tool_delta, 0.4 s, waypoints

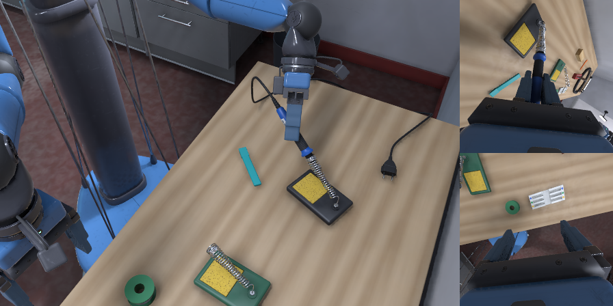R -250 554 255, 5 100 -8, -52 -4 -85, 94. L 122 637 592, -7 76 -64, -14 -64 -75, 22. Camera 1622, -1 76 65, 100 1 0

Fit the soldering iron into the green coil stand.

R499500500 L431509418500500500478
